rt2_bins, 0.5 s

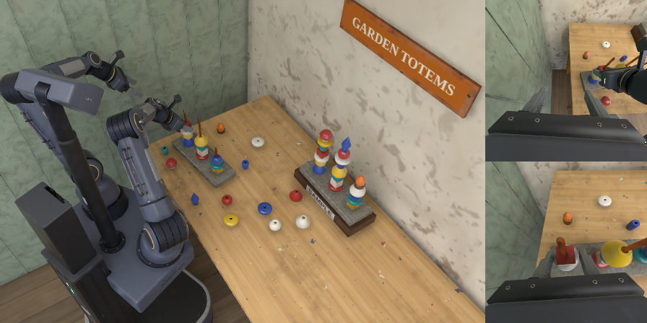R 506 151 136, 62 -12 -78, -19 -98 0, 50. L 443 344 276, 59 -27 -76, -42 -91 0, 74. Base. Camera -353 -837 1428, 50 40 -76, 62 -78 0

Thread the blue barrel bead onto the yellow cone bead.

0 116 131 144 128 129 129 133 128 128 128 128 128 128 84 128 128 128
